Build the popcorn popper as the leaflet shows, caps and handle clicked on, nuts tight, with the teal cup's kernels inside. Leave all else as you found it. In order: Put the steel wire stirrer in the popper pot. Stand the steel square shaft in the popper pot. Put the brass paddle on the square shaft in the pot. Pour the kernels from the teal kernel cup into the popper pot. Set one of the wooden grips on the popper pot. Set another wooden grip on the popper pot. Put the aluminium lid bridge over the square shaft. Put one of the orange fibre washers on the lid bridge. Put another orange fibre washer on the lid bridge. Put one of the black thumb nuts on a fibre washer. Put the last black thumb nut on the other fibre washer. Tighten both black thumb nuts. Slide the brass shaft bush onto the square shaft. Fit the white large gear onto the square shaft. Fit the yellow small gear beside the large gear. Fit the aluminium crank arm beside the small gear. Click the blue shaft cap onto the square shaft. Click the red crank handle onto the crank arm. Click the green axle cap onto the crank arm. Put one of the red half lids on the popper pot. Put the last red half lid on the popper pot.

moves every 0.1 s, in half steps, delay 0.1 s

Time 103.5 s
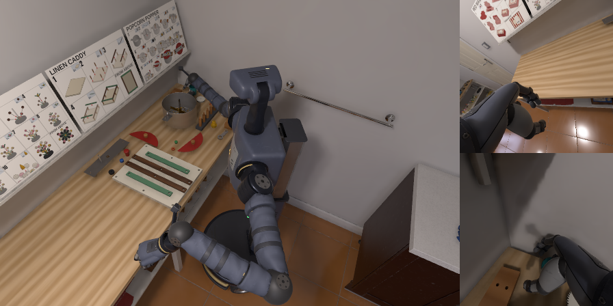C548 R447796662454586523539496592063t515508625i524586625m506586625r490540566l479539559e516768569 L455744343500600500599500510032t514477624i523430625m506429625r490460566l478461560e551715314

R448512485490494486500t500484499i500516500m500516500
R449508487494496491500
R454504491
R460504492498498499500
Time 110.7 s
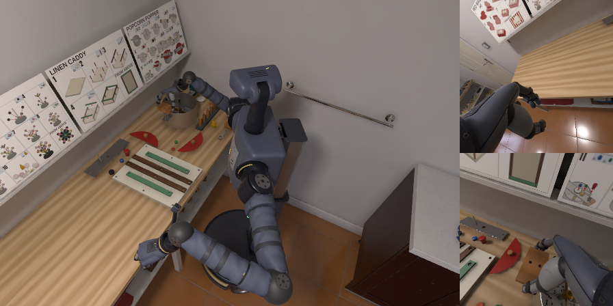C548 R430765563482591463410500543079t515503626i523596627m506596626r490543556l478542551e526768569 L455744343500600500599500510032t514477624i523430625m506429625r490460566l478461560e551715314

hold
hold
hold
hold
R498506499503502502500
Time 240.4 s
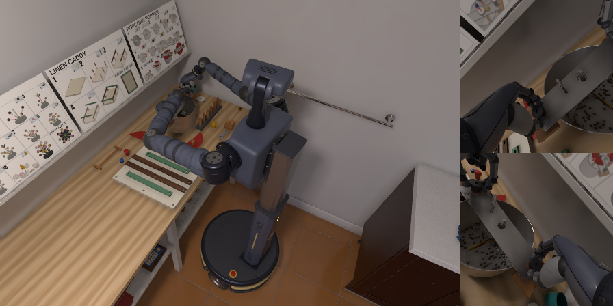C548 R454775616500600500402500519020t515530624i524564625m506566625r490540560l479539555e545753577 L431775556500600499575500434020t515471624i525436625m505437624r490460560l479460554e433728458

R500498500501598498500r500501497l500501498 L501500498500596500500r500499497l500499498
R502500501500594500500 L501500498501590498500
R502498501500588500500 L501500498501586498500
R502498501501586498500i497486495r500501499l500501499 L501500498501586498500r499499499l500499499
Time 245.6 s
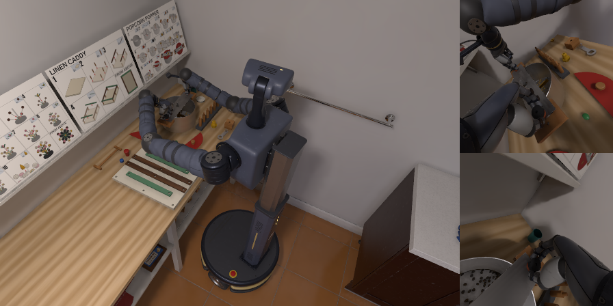C548 R454775616500600501504499600021t514529624i524565625m506564625r490543556l478542551e526754565 L431775556500600501447500415021t515472624i524436625m506435626r490457556l478458551e435731461

R500498500498490499500t500498500i500503500m500502500 L501500498500490500500t501502500i500497500m500498500
R501498498500480500500t500498500i500504500m500503500 L500500500500478500500t501503500i500496500m500497500
R501498498500452500500t500494500i500506500m500506500r500499501l500499501 L500500500500452500500t500505500i500494500m500494499r500501502l500501501
R501500498499428502500i500504500m500506500r500499502l500500503 L501500498500430500500l500500503e475484461
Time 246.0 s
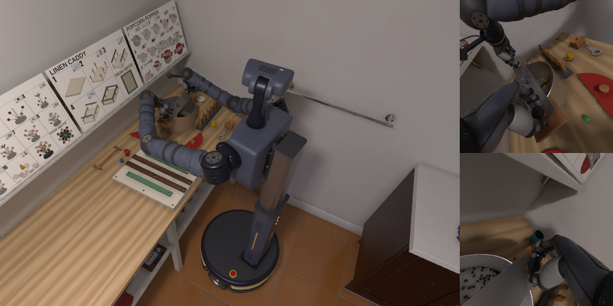C548 R454775616500600501490499600028t514525624i525569626m506568625r490543556l478542551e530756567 L430775556500600500459500409028t516475624i524432625m506432626r490457556l478458551e432731457

R503500499499420502500i499502500m500503500r500498506l500499503 L503498499500420500500r500502505l500501503e482490465
R503500499500418500500t501499500r500499504l501497504 L503498499500418500500i500499500r500501504l501502506e493506484
R502502501500416500500l501498504 L502500501501416498500i500499500
R499502502497412501500r500498503l501499503 L499500502500412500500r500500502l500500503
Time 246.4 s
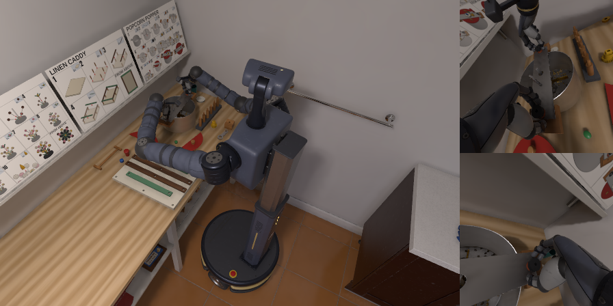C548 R454775615500600501443500582036t514521624i524572626m506572625r490541561l478540555e538758571 L431775556499600500508500400035t515478624i524429625m506427625r490459560l478460555e430730452

R500500500497408501500r500498503 L501500503500408500500r500500502l500500502
R502498501499402502500r500499503l500500502 L501498503500400500500r500500502
R502500501499396502500t500502500i500498500m500499500r500501503l500500502 L502498501500396500500t500499500i500501500m500501500r500500504
R500498500498402503500t500505500i500494500m500495500r500501502 L502500501499402502500t500496500i500504500m500504500l501500501
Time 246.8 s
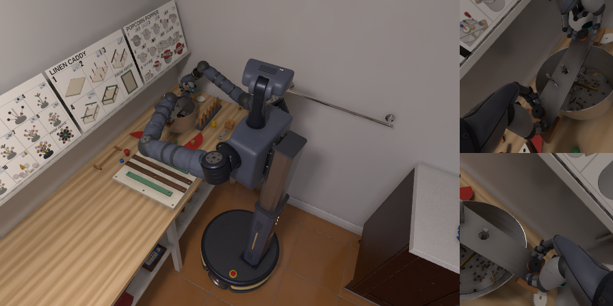C548 R455775616501600501404501528036t515521624i524572626m506572625r490539564l479539558e543754575 L431775556500600500569500428036t515479624i524428625m506427625r490459563l478461559e433730458

R498498499498414503500t500505500 L500500500497412501500i500504500
R498500499499422502500t500505500i500494500m501495500 L500500500498422499500t500496500i500504500m500504500e549490565
R500498500500446500500t500504500i500494500m501495500 L501500498498446499500t500496500i500504500m501504500
R501498498500476500500t500501500i500499500m500495500 L501500498497476501500i500504500m501504500
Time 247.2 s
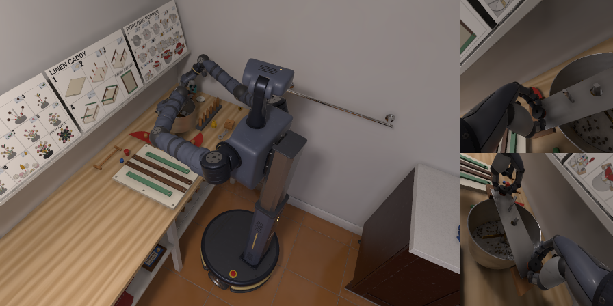C548 R454775616499600500409499459025t515526625i524566626m506566625r490540566l479539560e531738577 L431775557500600501600500490027t515474624i524433625m506432625r490459566l479461560e444729474

Rt500503499i500497499m500499499 Lt500501500i500504500m500504500
Rt501516495i499492497m499494497r500500498l500501498 Lt500498500i499501500m500501500
R502500501501522498500t502527491i498486496m499489495r500500497l501500497 L501500498500522500500t501485496i498506498m499505498r500500498l500500498e481494481
R500498500501554498500t502531489i498484495m499486494r500500497l501500497 L501500498500552500500t502473491i498511496m499510495r500500497
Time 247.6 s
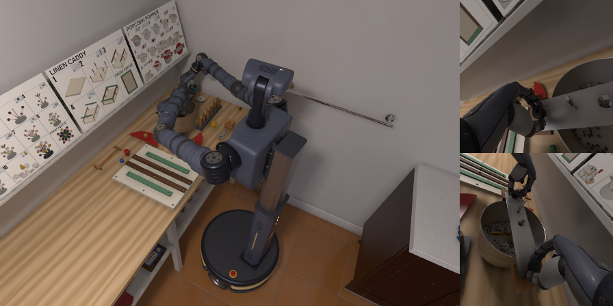C548 R454775616500600500411500455022t516528624i524564625m506565625r490540565l478539558e532739577 L431775557500600500600500494024t515474624i524435626m506434625r490459566l479461560e443729474

R501498498502572501500t502526491i498486496m500487495r500500497l501501497 L501500498500572500500t503470489i498515495m499514494r500500497l501500497
R500498500502586501500t503528489i497485495m500486494r500500497l501500498 L501500498501586498500t502472489r500500497
R500500500500598500500m500485494r500500497l500500498 L500500500501598498500t502472489i498516495r500500497l501499497e454500427
R500500500500602500500r500500497l500500498 L499500497500602500500r500500497
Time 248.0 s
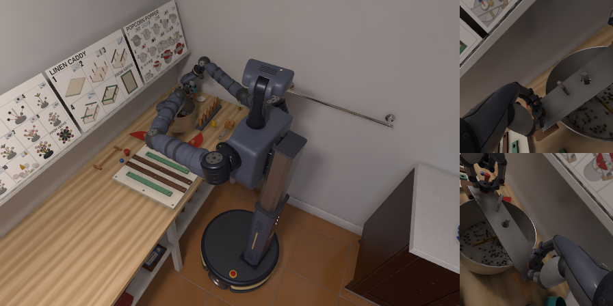C548 R454775616500600500400500501020t514529624i525563626m506565625r490540561l479540555e541751577 L431775556500600500586500450020t516471624i523435625m505436624r490460563l479461557e436729464

R500500500500600500500l500500498 L499500497500600500500r500500497l500500498
R500500500500596500500e477522476 L500500500501596498500i498517494r500499497l500500498
R502500501500590500500t504528489i497485494m499485493r500501498l500501498 L500500500501590498500
R502498501500586500500 L501500498501586498500r500499498l500499498
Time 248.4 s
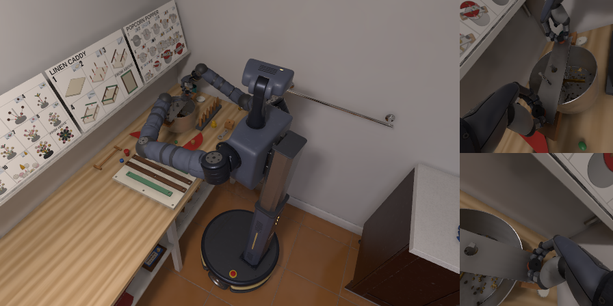C548 R454775615500600500432500573020t515529624i524563626m506565625r490540558l479540553e540758572 L431775556500600499523499403020t516470624i524435625m505436624r490459559l479460553e430730453

R502498501501584498500 L501500498501584498500
R502498501501584498500t503521493i498489497m500489496r499501499l500501499 L501500498500584500500e517502534
R502498501501582498500t503519494m500490496 L501500498500582500500t501472489r499499499l500499499
R502498501501556498500r499502499 L501498498500556500500
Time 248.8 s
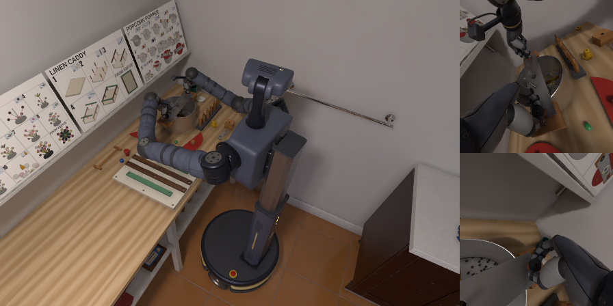C548 R454775616500600500487500599020t515529624i524564625m506565625r490541557l478541551e528755566 L430775556500600500462500407020t515470624i524435625m505436625r490459557l478459552e433731459

R503498499500522500500 L501498498500524500500
R503498499500504500500 Lt502478492i498514496m501511496r500499499l500500499
Rt503522493i498489496m499489496 Lt502481494i498512497m501509497
Rt502520493i499490496m499490496 Lt501484495i498510497m500508497
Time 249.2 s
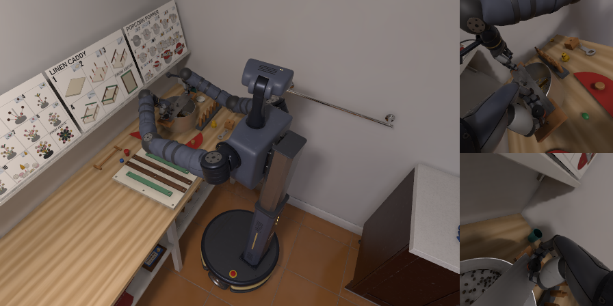C548 R454775616500600500505500600021t515528624i524563626m506565625r490543556l478541551e525754565 L430775556500600500446500416021t514471624i524435625m506435625r490457556l478458551e435731462

R501498498500496500500t501509498i499496499m500496499 L501500498500496500500t500493499i499504499m499504499
R503498499500492500500t500499500i500501500m501501500 L501500498500494500500t500500499i500499500m499500500r500501501l500500501
R501498498500490500500t500498500i500502500m501502500 L501500498500492500500t500501500i500498500m500498500
R501500498500488500500t500497500i500503500m500503500 L501500498500488500500t500502500i500497500m500497500
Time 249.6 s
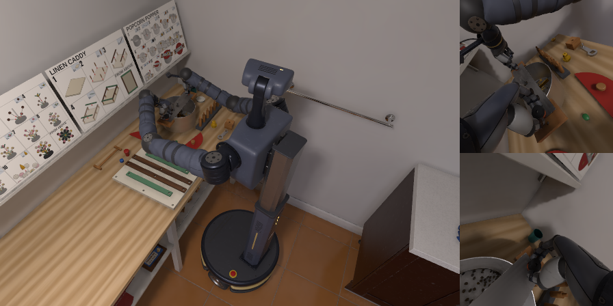C548 R454775616500600500501500600024t516527625i524565626m506566625r490543556l478541551e526754565 L431775556500600500449500414024t514473624i524434626m505434625r490458556l478458551e434731461

R500500500500466500500t499497500i499503500m500504500 L501500498500466500500t501503500i500496500m500497500e481490470
R500500500500438500500t499495500i499507500m500506500r500500503l500499503 L500500500500438500500t501505500i500495500m500494500r500501502l501501502
R503498499500422500500i500505500m500504500r500499504 L503498499500422500500m500496500r500503503
R503498499499418502500t500498500r500498507l501498506 L504498500502420501500r500501506l501502505e489506477
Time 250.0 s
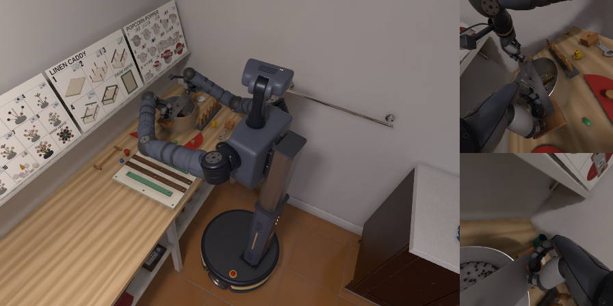C548 R454775616501600500470500595034t515522624i523571626m507572625r490542558l478541552e534758569 L430776556500600500479500402033t515477624i524429625m506429625r490459558l478459553e430728454

R500498500499418502500 L503498502502420501500m501500500r500500504l500501504e499518490
R500500500499416502500r500501503l500500503 L501500503500414500500r500500503l500500503
R500502500499410502500r500500502l500500502 L499498502500408500500r500500502l500500502
R502500501499404502500r500500502 L500500500500404500500r500500502
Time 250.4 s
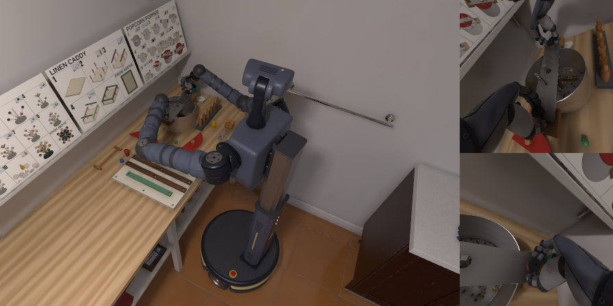C548 R454775616501600501425500567036t515521624i524572626m506572625r490541563l478539557e541758573 L431775556500600500531500405036t515478624i524428625m506428625r490460563l478460557e430730453

R502498501499398502500 L502500501500398500500r500500502
R500498500499398502500t500505500i500494500m500495500r500499501l501500501 L501500503500396500500t500496500i500505500m500505500r500500502l501501502
R499498502499408502500 L499500502497406501500e547494572
R497498501499418502500t500505500i500494500m500495500 L500500500497418501500t500496500i500505500m500505500
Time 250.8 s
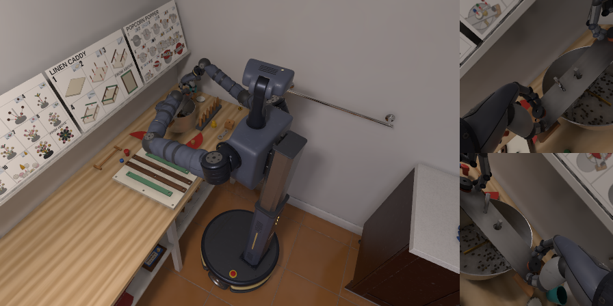C548 R455775616500600501400500492031t515524624i524569626m506570625r490540566l479539559e539747577 L431775557500600501591500458031t515477624i524430626m507430625r490460566l479461559e439730467

R498498499499432502500t500504500i500494500m500495500 L501500498497432501500t500497500i500506500m500505500e544484558
R500498496499460502500t500504500i500499500m500495500 L502500497498460499500t500497500i500505500m500505500
R502498497t499500500m500495500 Lt500497501i499501500m499500500
Rt500509497i499494498m500497498 Lt501493499i499504499m499504498r500500499l500499499
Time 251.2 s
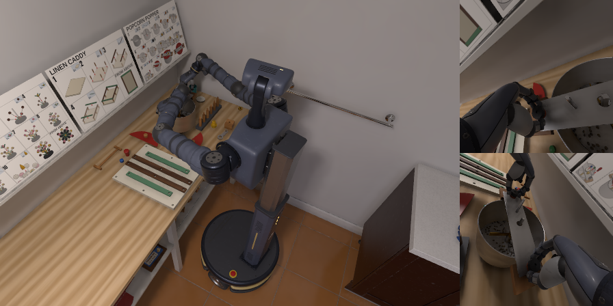C548 R454775616499600500411499454024t516526625i524566626m506565626r490540566l479539559e531737577 L430775557500600500600500496024t515474624i524435626m507434626r490460566l479461560e444728475

R503498499501510498500t501521493i498487496m499491495r500500497l500500498 L502500497500510500500t502482495i498510497m499510496r500500497l500500498
R502500501501538498500t503531488i498483494m499486493 L501500498500538500500t503472489i497517494m500516493l501500497
R501498498500564500500r500500497l501500497 L501500498500562500500t503472489r500500497l501500497
R499498497500578500500r500500497e547574489 L501500498500578500500t502471488i497518494m500517493r500500497e455498439
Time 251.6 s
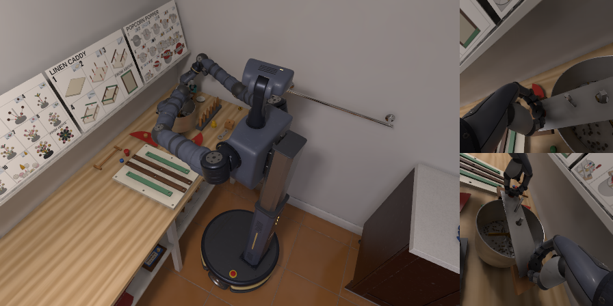C548 R454775616500600500407500464021t515529624i524564625m506564625r490540564l479539558e534742577 L431775557500600500599500484021t516471624i524436626m506435625r490460564l479461558e442729472

R499498497500590500500m500486494l501501498 L501500498500592500500r500500497l501500498
R498498499500602500500t505529489r500500497l500500498 L502500497500602500500i498518494r500500497l500500498
R498498499502602501500l500500498e506540478 L502500497501602498500r500500497l500500498
R499498497502598501500r500501497l500500498 L502500497501598498500
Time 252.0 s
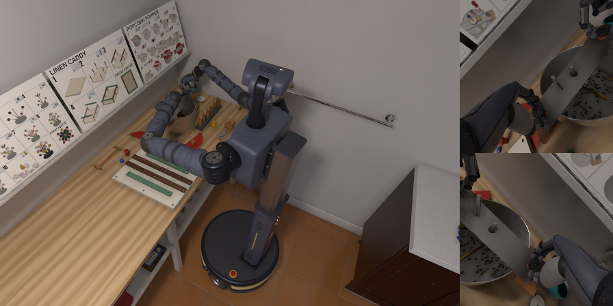C548 R454775616500600500407500538020t514529624i525563625m506564625r490540560l479540555e543757574 L431775556499600500562500421020t516471624i524436626m507435625r490460560l479461554e431729456

R501498498500592500500 L501500498501592498500t501471489i497517494r500499498l500499498
R500498500500588500500r500501498l500501498 L499500497500588500500
R498498499501584498500 L499500497500584500500
R500498500499584497500 L499500497501584498500r500499499l500499499
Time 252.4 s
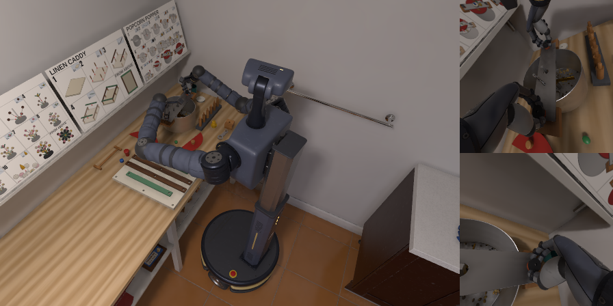C548 R454775616499600500444499583020t515529624i525563625m506564625r490541558l479540553e538760569 L431775556499600500507500400020t516471624i525437626m507435625r490460558l479460552e430730452

R500498500498584499500t505529489i496484495r500501499l500501499 L499500497499584497500e520496543
R501498498501572498500e448470485 L499500497498572499500
R499498497501540498500 L499500497500540500500r499499499l500499499
Rr499502499
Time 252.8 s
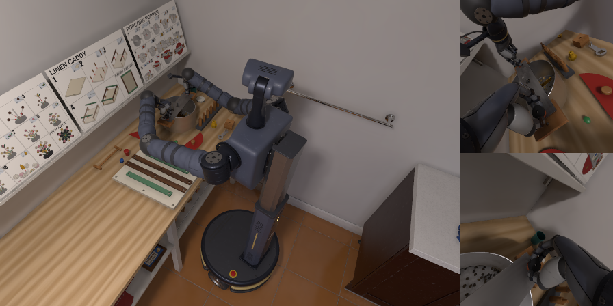C548 R454775616500600500503500600020t515529624i524564626m506564625r490542556l478541551e525755564 L431775556500600500448500415020t515471624i525437626m507435625r490459557l478459551e434730461

hold
hold
hold
hold
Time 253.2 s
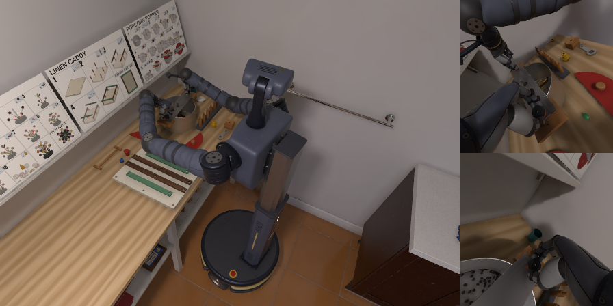C548 R454775616500600500504500600020t515529624i524564626m505564625r489543556l478542551e525754564 L431775556500600501447500416020t515471624i525437626m507435625r490458556l478458551e435730461

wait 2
R501498498500496500500t502518495i499490497m500492497 L499500497498498499500t501482494i497510497m499510496r500499500
R501498498500492500500t500503500i500498500m500498500 L501500498498494499500t500497499i500502499m500502499r500499500
R501498498500490500500t500499500i500501500m500501500 L499500497500490500500t500501500i500499500m500499500r500501500
R499498497500486500500t500498500i499502500m500502500 L499500497500484500500t500502500i500498500m500498500r500501500
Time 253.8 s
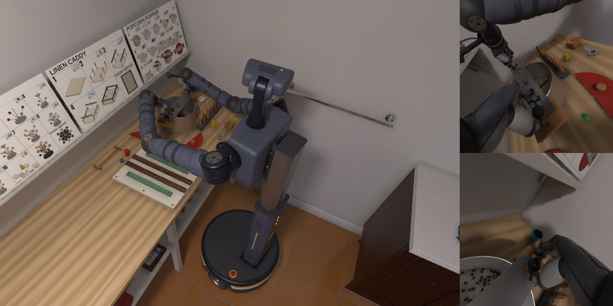C548 R454775616500600500501500600022t516527625i524565626m505565625r489543556l478542551e526755565 L431775556500600500449500414022t515472624i526436626m507434626r490457556l478458551e434730461

R499498497500462500500t499497499i499503499m500503499 L499500497500460500500t501503500i500497500m500497500
R501498498500434500500t499494499i500506499m500506499r500499501l500499501 L500500500500434500500t501506500i500493500m500495500r500500501l500501501
R503500499500420500500t499495500i500506500m501507500r500499502 L500498500500422500500t500505500i499492499m500494499r500502503
R502500501500418500500i500504500m501503500r500498506l501498505 L504498500500420500500i498495499m499497499r500501506l501502505e490502478
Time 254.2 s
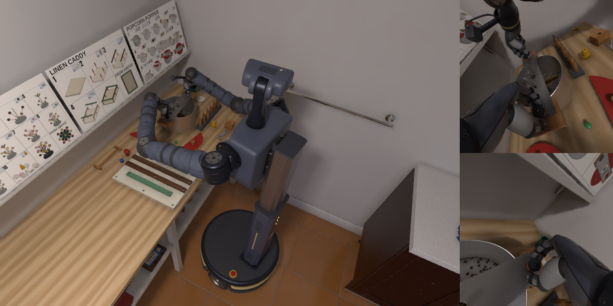C548 R454775615501600500459500591035t515522624i524571625m506572625r490542557l478541552e535759568 L430775556500600500489500401035t515478624i525428625m507428625r490459557l478459552e430729453

R502500501499418502500i500501500r500499504l501499504 L503498502500418500500i498499500r500501504l501501504
R502500501499414502500m500499500r500499507l501498503 L501500503501412498500m500501500r500500503l501502504
R502500501499410502500l501499503 L501498503500408500500r500500502l501501503
R501500503499404502500r500499503 L502500501500402500500r500500502
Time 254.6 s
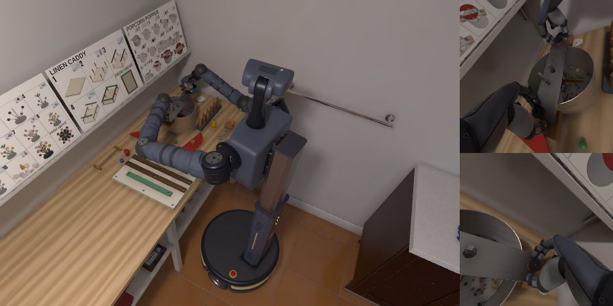C548 R454775615501600501413500550036t515521624i524573625m506572625r490540564l479538557e543757574 L431775556500600500550500413036t515479624i523427625m507428625r490460563l479461557e431730455

R502500501499398502500r500500502 L501500503500396500500r500500502l500500502
R502498501499400502500t500505500i500495500m500496500l500501502 L499502502499398502500t500496500i500505500m500504500r500500503l500500502
R499498502499410502500 L500500500499410502500
R497500501497420501500i500495500m500496500 L501500498498420499500t500496500i500505500m500504500e549496565
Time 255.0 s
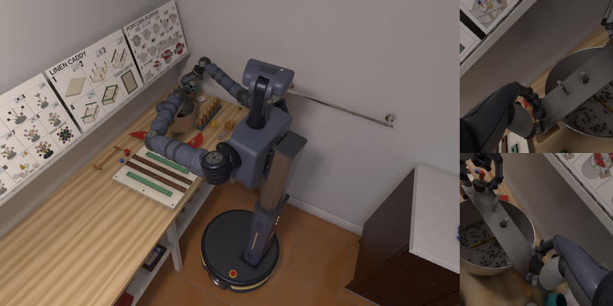C548 R455775616500600500402500481030t515524624i524569625m506569625r490540566l479539559e538747577 L431775557500600501595501467030t515476624i523431625m507431625r490460566l479461559e439730468

R499498497500438500500t500504500i500495500m500496500 L501500498498438499500t500497500i500505500m500504500e540484553
R499496497500468500500t500504500i500495500m500496500 L501500498497466501500t500501500i500505500m500504500
R501498498500490500500t500499500i500495500m500496500 Li500505500m500504500
Rt501509498i499496499m500497499r500500499l500500499 Li500501500m500504500
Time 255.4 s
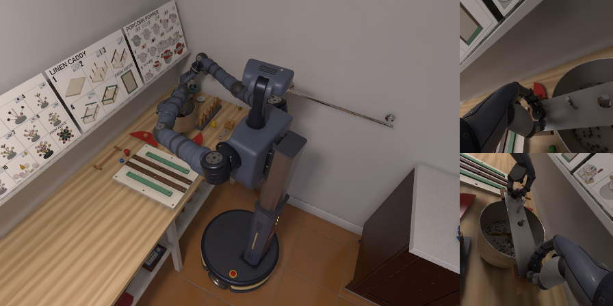C548 R454775616500600500411499454025t515525625i524565626m506565625r490540566l479539560e531738577 L430775556499600500600501496026t515476624i524436626m507435625r490460566l479461559e445728475

R502500501501514498500t502522494i498491497m500492497r500500497l500500497 L501500498500514500500t501495499i500503499m499501499
R502500501501544498500t503532488i498486495m500488494l501500497 L503500499500544500500t501487497i499506498m499504498r500500498l500499498
R501500498502566501500r500500497 L503500499500568500500t502481495i499509497m499507497r500500497l501500497
R501500498502582501500t503531488i498483494m499486494r500500497l501501498 L501500498499580497500t501479494i498511496m500509496r500500497l501500497e453498436
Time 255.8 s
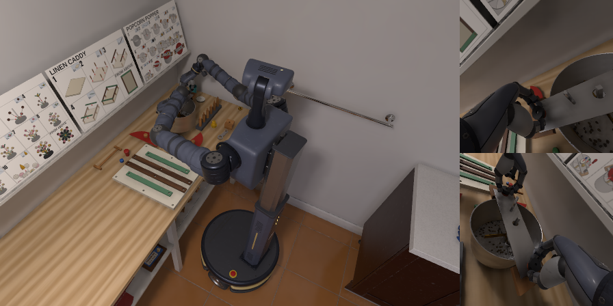C548 R455775616500600500402500480021t514529624i524564626m507565625r490540563l479539557e538746577 L431775557499600500595501468022t516474624i524437625m506436625r490460564l479461558e439729469

R499500497500594500500t504529489m499485494l501501498 L501500498499594497500t501477493i498513496m500510496r500500497l501499497
R499500497500602500500r500500497l500500498 L499500497500602500500t502474491i498515495m500512495r500500497l501500497
R500500500500600500500t505530488l500500498 L500500496501600498500t502472490m499513494r500500497l500500498
R500500500500596500500r500501497l500500498 L500500496501596498500i497515494r500500497l500500498e478500456
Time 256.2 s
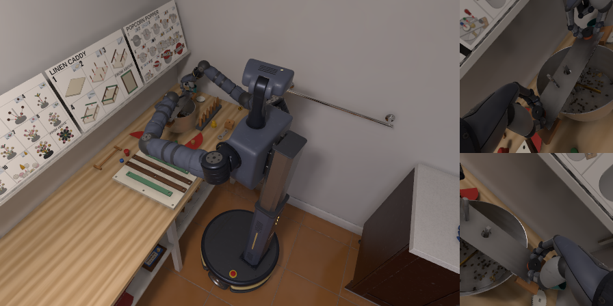C548 R454775616500600500413500548020t514529624i525564625m506565625r490540560l479540554e544756575 L431775556500600499551499414020t516472624i524437625m506436624r490460561l479461554e431729455

R500500500500592500500 L499500497501592498500t501474490r500499497l500499498
R500500500500588500500t505530488r500501497l500501498 L499500497501586498500i497516494
R500500500500586500500 L497500498501584498500
R500500500501584498500 L497500498500584500500r500499498l500499499
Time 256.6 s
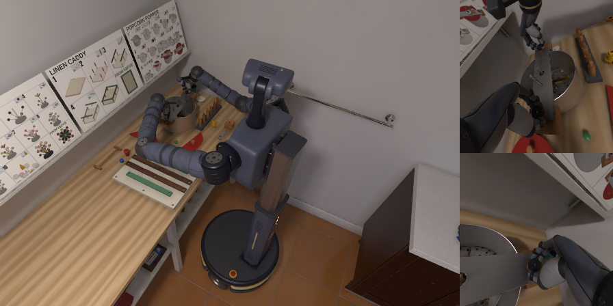C548 R454775616499600500453500588020t515529624i525564625m506564625r490541557l478541552e539758571 L431776556500600500497500400020t516472623i523437625m505436624r490459558l479460552e430730453

R500500500501584498500r500501499l500501499 L497500498500584500500e524498545
R500498500501566498500 L498498499501566498500
R500498500501532498500 L498498499501534498500r499498499l500499499
hold
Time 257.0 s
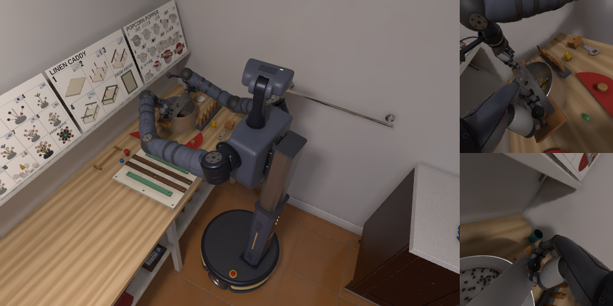C548 R454775616500600500505500600020t515529624i525564625m506564625r490542556l478542551e526754565 L431776556500600501446501416020t515472623i523437625m505436624r490458556l478459551e435730461

R500498500500500500500 Lt500477492i498515495m500512495
Lt499483495i498512496m501509497
R500500500500498500500t503516495i498491497m500493497 L501498498500498500500t500491498i499506499m500505499
R500500500500494500500t501500500i500500501m500499500 L501498498500494500500t501500500i499500500m499500500
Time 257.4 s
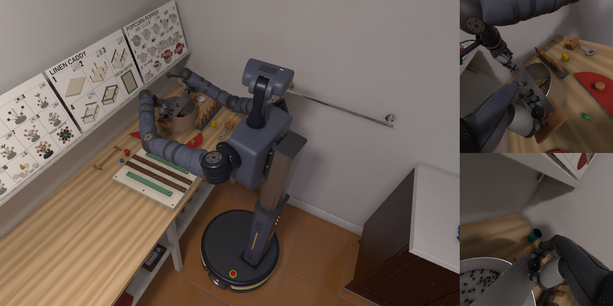C548 R454775616500600500504500600021t515528624i525564625m506564625r490542556l478542551e526754565 L431775556500600501446500416021t514473624i523437625m506436625r490457556l478458551e435730461

R500500500500492500500t500499500i500502500m500501500 L501500498500490500500t501501500i500498500m499499500
R501500498500490500500t500498500i500503500m500503500 L500500500500490500500t501502499i500497499m500498499
R501500498500474500500t499498500i500504500m500504500 L498500499500474500500t501503499i500496499m500497499
R500500500500446500500t500494500i500507500m500507500r500499502l500499501 L498500499498446499500t501505500i500493500m500494500r500501502l500501501
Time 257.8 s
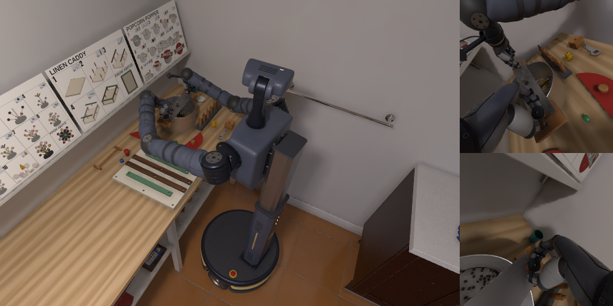C548 R454775616500600501493500600027t515525624i525567626m506567625r490542556l478542551e528755566 L430775556500600500457500410027t515475623i523434625m505433624r490457556l478458551e433731458

R500500500500426500500t500495500i499505500r500497503l501497503 L501500498500426500500t500504501m501495501r501503504l501503503e475484461
R501498498499418502500t500497500m500503500r500499506l500499504 L504498500500420500500t500502501r500501505l500501504e484492469
R503498499499418502500r500500504l500499503 L504498500500420500500r500501503l500501503e498520487
R502498501499416502500r500500503l501499505 L502500501500416500500r500500502l500501505e508530502
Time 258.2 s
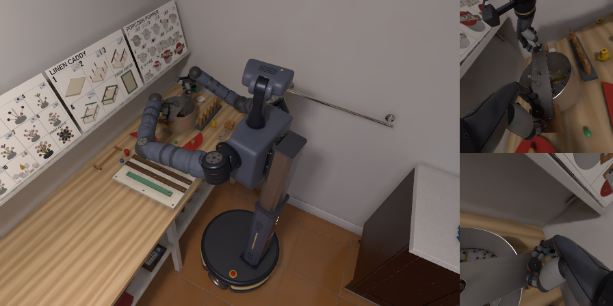C548 R454775615500600501440500580037t515521624i524572626m506573625r490540561l478540555e539758571 L431775556500600500511500401036t515479624i523428625m506428625r490459561l478460555e430731452

R500502500498408499500t500501500r500500502 L499500502500408500500r500500502
R500500500499402502500r500500502l501500504 L499500502500402500500r500500502l501500504
R502498501499398502500r500500502l500500502 L501500503500396500500r500500502
R502498501499396502500t500505500i500494500m500496500r500500503 L502500501499394502500t500496500i500504500m500504500r500501504
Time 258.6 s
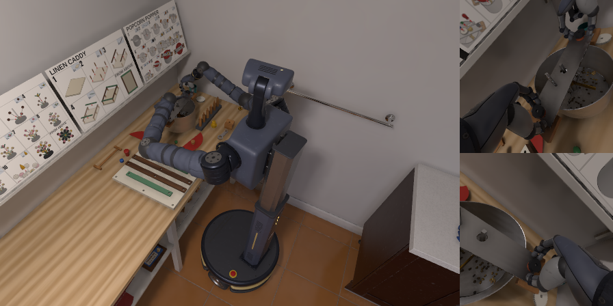C548 R455775615501600501403501522036t515521624i524572626m506573625r490540564l479539559e543754576 L431775556500600500573500432036t515479624i523428625m506428625r490459563l479461559e434733459

R501498503499404502500t500505500 L502500501499404502500t500495500m500505500
R500500500499416502500t500505500i500493499m500495500 L500500500497416501500i500504500m500505500r500500502
R498498499499428502500t500505500i500498499m500495500 L499502497498428499500t500496500i500504500m500505500e543484560
R499498497499456502500t500504500m500495500 L502500497498454499500t500497500i500504500m500501500
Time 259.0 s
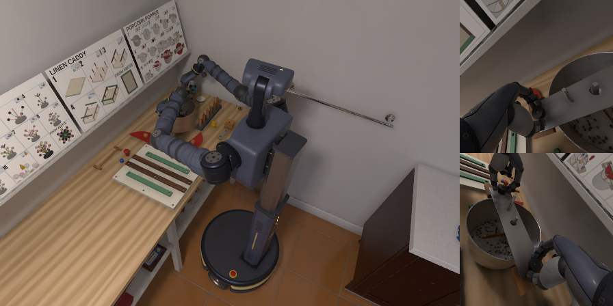C548 R455775616500600500406500466026t515527625i524567626m506568625r490540566l479539560e537744578 L431775557500600501598500482027t515474624i523432625m506433626r490460566l479461560e442734470

R501498498500484500500t499500500m500495500 Lt500496500i500505500
Rt500507498i500498500m500498499r500500499 Lt501495499i500502499m500504498r500500499
R500498500500506500500t501518494i499492498m500493496r500500497l500501498 L501500498500506500500t502485495i499508497m500510496r500500497l500500498
R500500500500532500500t501523492i498490497m499490495l501500497 L500500500500532500500t502479493i498511496m500512496
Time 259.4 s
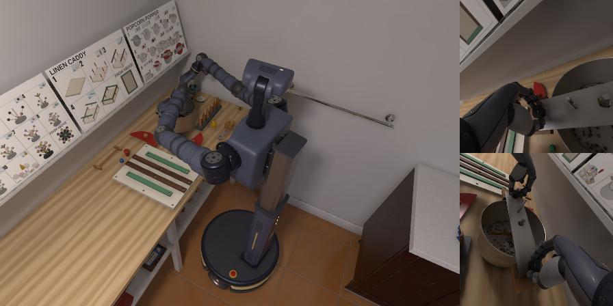C548 R455775616500600500411500455022t516528624i524565625m506566625r490540565l479539559e532738577 L431775556500600500600500494022t515472624i524434625m506435625r490460565l479461559e445732474

R501498498500560500500r500500497l501501497 L500500500500560500500t502481494r500500497l501500497
R501498498500576500500t501522493i499491498m499489496r500500497l501501497 L501498498500576500500t502480494i498511497r500500497e454500441
R498498499501588498500i499490497m500488496r500500497 L501498498500588500500t502479493r500500497l501499497
R498498499501598498500t503527490i498488496m500486494r500500497l500500498 L503500499500598500500t502477492i499513496m499511496r500500497
